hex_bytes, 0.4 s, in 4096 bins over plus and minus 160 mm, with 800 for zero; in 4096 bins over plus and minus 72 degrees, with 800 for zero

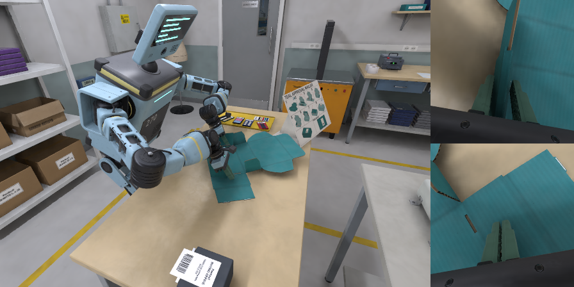R 57 627 766, 47 88 -10, -21 1 -98, 2. L 50 618 1047, 47 88 0, 11 -6 -99, 25. Base. Camera 650, -1 51 86, 100 2 0

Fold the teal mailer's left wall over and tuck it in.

7CF8AD7E17898048E0FF997C8E68D378C7F18DDCD1800800800
